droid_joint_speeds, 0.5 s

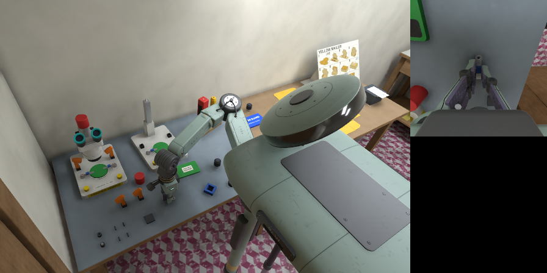R joints 23 104 -89 136 -80 80 24, 457 240 25, 0 0 -100, -100 2 0, 10. Torso joints 619. Base. Camera -162 492 1036, 60 -40 -69, -50 -86 6

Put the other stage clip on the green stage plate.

[0.28, 0.07, 0.30, -0.24, 0.29, 0.24, -0.51, 1.00, 0.000, 0.000, 0.000, 0.000]
